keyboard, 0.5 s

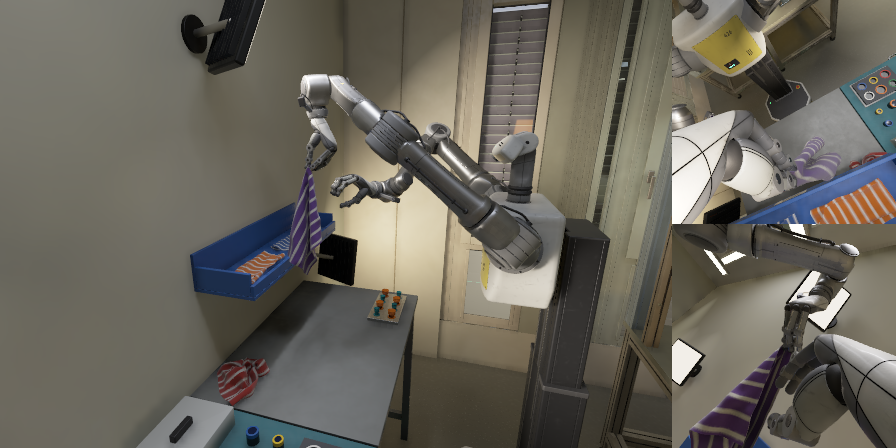R 13 267 1237, -74 47 -49, -39 -88 -26, 32, tips 15 26 134, 25 75 135, 7 76 135, -12 75 131. L -81 147 1169, -52 85 10, -83 -53 16, 0, tips 17 -45 135, 25 -56 136, 7 -54 137, -11 -51 132. Base. Camera 831, 0 28 96, 100 1 0

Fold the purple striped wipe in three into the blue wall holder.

R> d5 w4 L> a1
